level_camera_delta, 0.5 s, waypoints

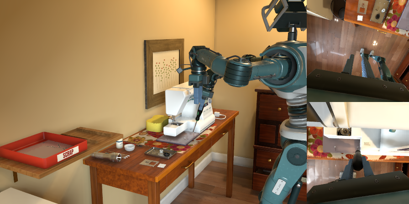R 282 433 1841, -25 95 18, 25 -11 96, 25. L 192 287 1350, 0 100 1, 49 0 87, 24. Base. Camera 1382, 0 21 98, 100 2 0

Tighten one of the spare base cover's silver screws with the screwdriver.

R502502502468619522475 L500500500500500500501
